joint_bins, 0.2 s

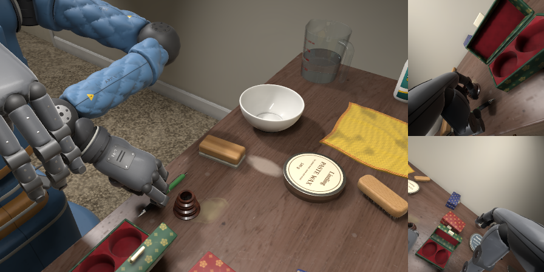R joints 123 17 -78 91 73 -97 71, 596 -29 287, 0 0 -100, 100 0 0, 96, tips 17 -13 122, 29 106 124, 6 107 125, -18 107 121. L joints 90 24 -87 110 35 -113 84, 569 139 26, 1 35 -94, -96 -24 -10, 10, tips 17 -27 107, 25 -63 108, 6 -44 74, -13 -40 67. Torso joints 196. Camera 921 -139 539, -48 60 -64, 79 61 -2

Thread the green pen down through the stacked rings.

128 128 128 128 128 128 128 255 128 128 128 128 128 128 128 128 128 128 128 128 128 128 128 128 128 128 128 20 127 128 129 128 127 129 128 129 130 128 128 129 128
